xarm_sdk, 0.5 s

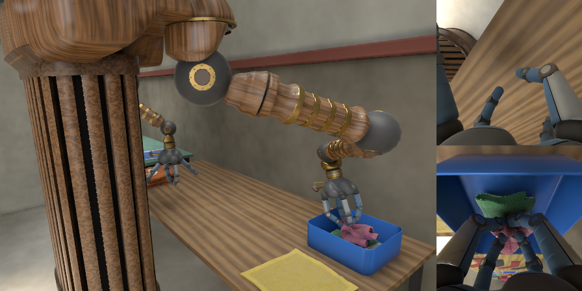R 702 -290 99, -3 -35 -94, 65 -72 25, 17, tips 0 -20 179, 16 -7 176, 6 16 177, -13 4 175. L 418 525 139, 0 0 -100, 14 99 0, 44, tips 0 32 179, 146 0 157, 0 -32 179, -144 0 159. Base. Camera -314 -770 649, 62 76 -22, 77 -64 -4
right.set_servo_cartesian([702.2, -289.9, 99.1, 165.1, 14.2, 38.1])
right.set_gripper_position(73)
right.move_thumb(0.0, -19.8, 178.6)
right.move_index(16.1, -6.9, 175.7)
right.move_middle(6.1, 16.4, 176.5)
right.move_ring(-12.9, 3.7, 174.8)
left.set_servo_cartesian([417.9, 525.0, 139.3, -180.0, -0.2, 171.9])
left.set_gripper_position(190)
left.move_thumb(0.0, 31.7, 178.7)
left.move_index(145.7, 0.2, 157.2)
left.move_middle(-0.1, -31.6, 178.7)
left.move_ring(-144.2, -0.1, 159.3)
base.move(0.0, 0.0, 0.0)

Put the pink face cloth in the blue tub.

right.set_servo_cartesian([703.5, -279.1, 90.7, 168.6, 11.3, 39.0])
right.set_gripper_position(9)
right.move_thumb(0.0, -0.7, 167.3)
right.move_index(-7.1, -0.4, 161.5)
right.move_middle(0.1, -8.4, 161.1)
right.move_ring(6.7, 0.0, 161.7)
left.set_servo_cartesian([417.9, 525.1, 139.2, -179.9, -0.2, 171.9])
left.set_gripper_position(191)
left.move_thumb(0.0, 31.8, 178.7)
left.move_index(145.5, 0.2, 157.5)
left.move_middle(-0.1, -31.7, 178.7)
left.move_ring(-146.5, -0.1, 157.1)
